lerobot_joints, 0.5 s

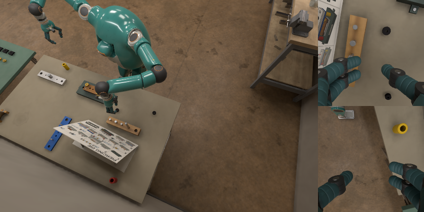R joints 68 116 -43 131 116 -87 39, 294 -372 1068, 1 0 -100, 100 0 1, 53, tips 0 -36 145, 12 34 146, -12 34 146. L joints 84 88 -60 105 -79 95 -117, 439 360 1041, 1 0 -100, -91 -41 -1, 30, tips 0 24 145, 12 -23 146, -12 -23 147. Torso joints 472. Base. Camera 579 846 1983, -31 -26 -92, -61 79 -2
{"right_j1.pos": 68.3, "right_j2.pos": 115.6, "right_j3.pos": -43.2, "right_j4.pos": 130.5, "right_j5.pos": 115.9, "right_j6.pos": -87.3, "right_j7.pos": 39.0, "right_grip.pos": 42, "right_thumb_x.pos": 0.0, "right_thumb_y.pos": -35.8, "right_thumb_z.pos": 144.8, "right_index_x.pos": 11.5, "right_index_y.pos": 34.4, "right_index_z.pos": 146.3, "right_middle_x.pos": -11.5, "right_middle_y.pos": 34.4, "right_middle_z.pos": 146.2, "left_j1.pos": 84.3, "left_j2.pos": 87.7, "left_j3.pos": -60.2, "left_j4.pos": 104.6, "left_j5.pos": -78.6, "left_j6.pos": 94.5, "left_j7.pos": -117.3, "left_grip.pos": 24, "left_thumb_x.pos": 0.0, "left_thumb_y.pos": 24.1, "left_thumb_z.pos": 145.5, "left_index_x.pos": 11.5, "left_index_y.pos": -22.6, "left_index_z.pos": 146.4, "left_middle_x.pos": -11.5, "left_middle_y.pos": -22.8, "left_middle_z.pos": 147.0, "t1.pos": 471.9, "forward.pos": 0.0, "left.pos": 0.0, "turn_left.pos": 0.0}

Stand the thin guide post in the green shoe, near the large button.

{"right_j1.pos": 68.3, "right_j2.pos": 115.6, "right_j3.pos": -43.2, "right_j4.pos": 130.5, "right_j5.pos": 115.9, "right_j6.pos": -87.3, "right_j7.pos": 38.9, "right_grip.pos": 42, "right_thumb_x.pos": 0.0, "right_thumb_y.pos": -35.7, "right_thumb_z.pos": 144.7, "right_index_x.pos": 11.5, "right_index_y.pos": 35.5, "right_index_z.pos": 146.3, "right_middle_x.pos": -11.5, "right_middle_y.pos": 35.5, "right_middle_z.pos": 146.2, "left_j1.pos": 81.1, "left_j2.pos": 89.2, "left_j3.pos": -60.1, "left_j4.pos": 87.3, "left_j5.pos": -80.6, "left_j6.pos": 95.6, "left_j7.pos": -136.7, "left_grip.pos": 24, "left_thumb_x.pos": 0.0, "left_thumb_y.pos": 23.8, "left_thumb_z.pos": 145.4, "left_index_x.pos": 11.5, "left_index_y.pos": -22.7, "left_index_z.pos": 146.3, "left_middle_x.pos": -11.5, "left_middle_y.pos": -23.0, "left_middle_z.pos": 147.0, "t1.pos": 471.9, "forward.pos": -0.1, "left.pos": 0.0, "turn_left.pos": 0.0}
